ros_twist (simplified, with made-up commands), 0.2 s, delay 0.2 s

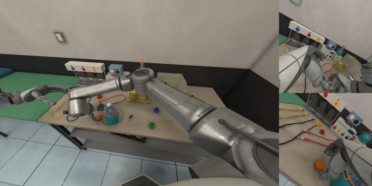R 594 143 54, 0 0 -100, 93 -36 0, 66, tips 12 10 134, 25 92 136, 6 92 135, -11 93 131. L 648 299 233, -30 -87 -39, -95 32 0, 87, tips 10 1 134, 25 -102 136, 7 -103 136, -11 -103 132. Base. Head -18 42. Camera 136 -22 608, 71 -23 -67, -31 -95 0

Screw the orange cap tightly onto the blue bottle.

right_twist: {linear: {x: -0.004, y: 0.002, z: -0.066}, angular: {x: 0.00, y: 0.00, z: 0.00}}
right_gripper: {position: 0.055}
right_thumb: {thumb_x: 0.000, thumb_y: 0.010, thumb_z: 0.000}
right_index: {index_x: 0.000, index_y: -0.005, index_z: 0.000}
right_middle: {middle_x: 0.000, middle_y: -0.010, middle_z: 0.000}
right_ring: {ring_x: 0.000, ring_y: -0.010, ring_z: 0.000}
left_twist: {linear: {x: 0.000, y: 0.000, z: 0.000}, angular: {x: 0.00, y: 0.00, z: 0.00}}
left_gripper: {position: 0.088}
left_thumb: {thumb_x: 0.000, thumb_y: 0.000, thumb_z: 0.000}
left_index: {index_x: 0.000, index_y: 0.000, index_z: 0.000}
left_middle: {middle_x: 0.000, middle_y: 0.000, middle_z: 0.000}
left_ring: {ring_x: 0.000, ring_y: 0.000, ring_z: 0.000}
cmd_vel: {linear: {x: 0.000, y: 0.000}, angular: {z: 0.00}}
head: {pan: 0.00, tilt: 0.00}
